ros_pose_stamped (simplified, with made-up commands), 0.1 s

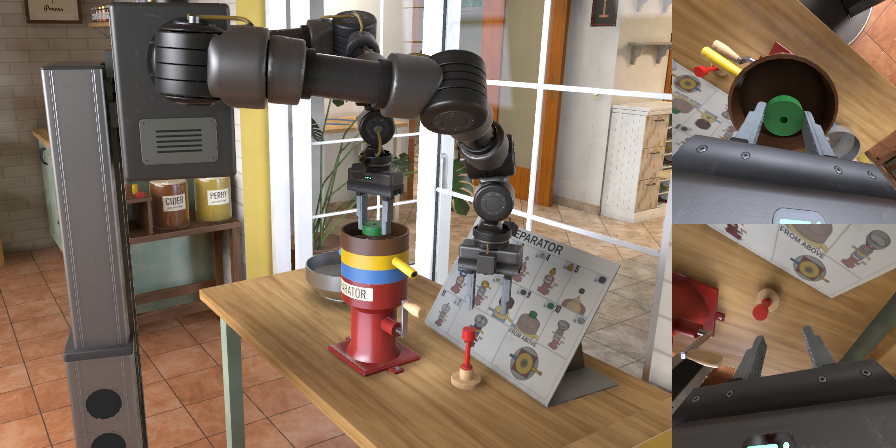R 595 -181 186, 0 0 -100, 78 -62 0, 52. L 433 22 298, 0 0 -100, -59 81 0, 50. Base. Camera 28 -1229 678, 24 93 -28, 97 -25 0
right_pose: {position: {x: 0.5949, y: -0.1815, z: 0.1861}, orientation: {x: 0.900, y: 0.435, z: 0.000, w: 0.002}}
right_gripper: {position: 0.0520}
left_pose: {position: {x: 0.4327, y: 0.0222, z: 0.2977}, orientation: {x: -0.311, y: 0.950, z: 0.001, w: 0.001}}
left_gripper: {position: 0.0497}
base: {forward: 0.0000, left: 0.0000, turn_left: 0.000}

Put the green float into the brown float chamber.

right_pose: {position: {x: 0.5949, y: -0.1816, z: 0.1860}, orientation: {x: 0.900, y: 0.435, z: 0.000, w: 0.002}}
left_pose: {position: {x: 0.4329, y: 0.0221, z: 0.2875}, orientation: {x: -0.311, y: 0.950, z: 0.001, w: 0.001}}
left_gripper: {position: 0.0437}
